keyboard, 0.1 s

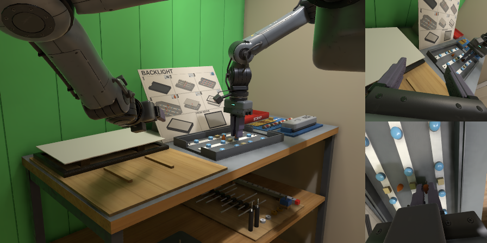R 196 296 1105, 0 100 0, 62 0 -78, 12. L -102 200 896, 19 35 92, 96 -24 -11, 80. Base. Camera 342, 0 22 97, 100 0 0

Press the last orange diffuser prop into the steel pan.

R> x12
